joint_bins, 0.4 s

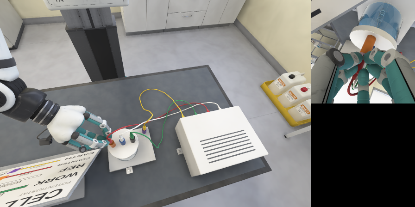R joints 12 51 94 -111 -46 -19, 694 39 1005, 33 62 -71, -70 66 26, 14, tips 0 -15 147, 14 -5 147, 9 12 147, -9 13 147, -15 -6 147. Torso joints 835. Base. Camera 853 133 1444, -48 18 -86, 25 97 6

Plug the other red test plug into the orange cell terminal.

128 133 126 130 129 125 26 128 128 128 128 128 128 128 128 128 128 127 127 129 129 128 128 128 128 128
